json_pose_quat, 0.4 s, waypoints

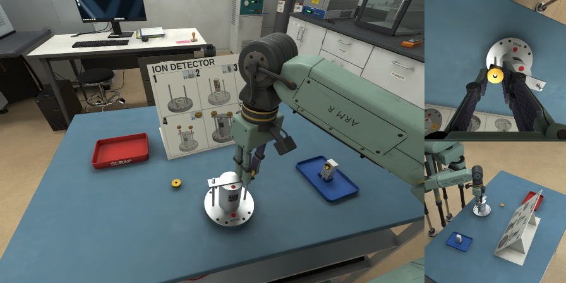R 545 -144 135, 0 0 -100, -39 92 0, 23. Base. Head -9 40. Camera 240 -13 490, 76 -11 -64, -15 -99 0
{"arm": {"position": [0.545, -0.144, 0.135], "rotation": [0.000, -0.202, 0.979, 0.001], "gripper": 0.023}, "base": [0.000, 0.000, 0.000], "head": [-0.151, 0.699]}

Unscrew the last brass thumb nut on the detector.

{"arm": {"position": [0.544, -0.145, 0.135], "rotation": [0.000, 0.131, 0.991, 0.001], "gripper": 0.038}, "head": [-0.149, 0.699]}
